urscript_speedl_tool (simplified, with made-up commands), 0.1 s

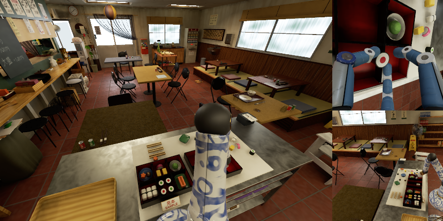R 335 687 500, 33 77 55, 94 -32 -11, 30, tips 0 -24 147, 18 10 145, -21 12 146. Base. Camera 1598, 0 55 84, 100 0 0

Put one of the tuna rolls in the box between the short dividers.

speedl(in_tool([-0.044, -0.027, 0.060, 0.05, 0.03, -0.06]), a=5)
rq_move(229)
set_thumb([0.000, 0.000, 0.000])
set_index([0.000, 0.000, 0.000])
set_middle([0.000, 0.000, 0.000])
set_base([0.000, 0.000, 0.00])
